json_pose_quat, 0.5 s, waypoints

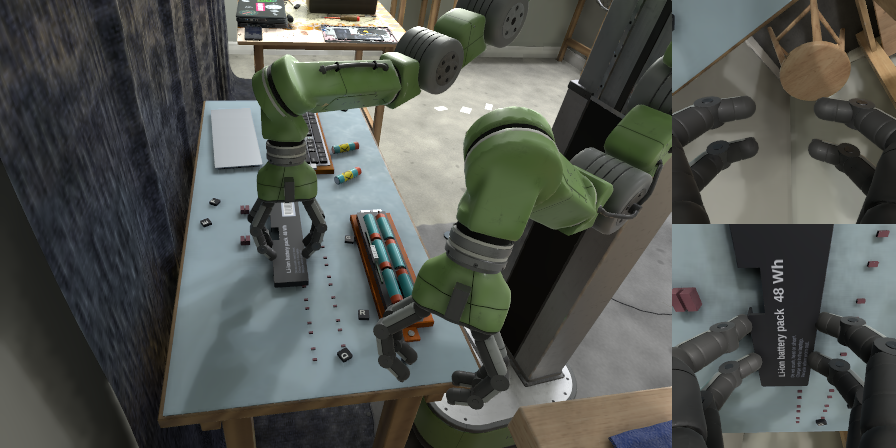R 595 87 19, 2 23 -97, -99 11 0, 48, tips 18 -32 146, 18 32 146, -18 27 146, -18 -28 146. L 501 406 87, 26 29 -92, -75 67 0, 40, tips 18 28 131, 18 -28 131, -18 -28 131, -18 28 130. Base. Camera 697 626 522, -25 -73 -63, -96 27 7
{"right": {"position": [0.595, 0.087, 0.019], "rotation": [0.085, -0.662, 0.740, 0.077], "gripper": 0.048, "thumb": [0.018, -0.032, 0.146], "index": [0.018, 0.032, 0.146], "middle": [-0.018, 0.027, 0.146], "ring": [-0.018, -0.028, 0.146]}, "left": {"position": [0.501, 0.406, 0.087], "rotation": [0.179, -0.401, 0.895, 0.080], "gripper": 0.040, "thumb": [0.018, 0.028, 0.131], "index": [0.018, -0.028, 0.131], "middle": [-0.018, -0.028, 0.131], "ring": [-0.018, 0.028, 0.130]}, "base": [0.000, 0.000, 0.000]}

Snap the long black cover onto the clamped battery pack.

{"right": {"position": [0.590, 0.090, 0.045], "rotation": [0.085, -0.664, 0.739, 0.075], "gripper": 0.033, "thumb": [0.018, -0.009, 0.139], "index": [0.018, -0.003, 0.133], "middle": [-0.018, -0.002, 0.134], "ring": [-0.018, 0.002, 0.135]}, "left": {"position": [0.501, 0.405, 0.087], "gripper": 0.041, "ring": [-0.018, 0.028, 0.131]}}
